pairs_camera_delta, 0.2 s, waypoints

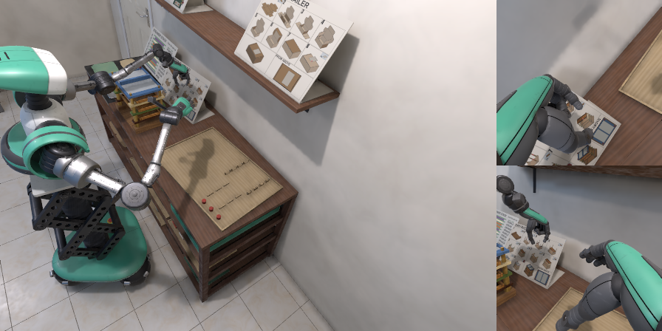R -330 -266 1301, -35 7 94, 56 -78 26, 96, tips 15 -12 123, 21 106 124, 4 106 125, -13 107 122, -28 104 102. L -380 -471 1594, -10 67 74, -94 17 -28, 20, tips 15 -23 124, 16 -71 125, 6 -43 74, -10 -40 66, -21 -39 60. Base. Camera 1191, 12 -68 -72

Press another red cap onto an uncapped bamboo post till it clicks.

R: position x=-2 y=-2 z=+1 rotation rx=-0.2 ry=+0.0 rz=-0.1 thumb thumb_x=+0 thumb_y=+0 thumb_z=+0 index index_x=+0 index_y=+0 index_z=+0 middle middle_x=+0 middle_y=+0 middle_z=+0 ring ring_x=+0 ring_y=+0 ring_z=+0 little little_x=+0 little_y=+0 little_z=+0 | L: position x=-2 y=-1 z=+2 rotation rx=-0.1 ry=+0.1 rz=-0.1 thumb thumb_x=+0 thumb_y=+1 thumb_z=+0 index index_x=-1 index_y=+0 index_z=+0 middle middle_x=+0 middle_y=+0 middle_z=-1 ring ring_x=+0 ring_y=+0 ring_z=+0 little little_x=-1 little_y=+0 little_z=-1 | base forward=-2 left=-21 turn_left=-2.7
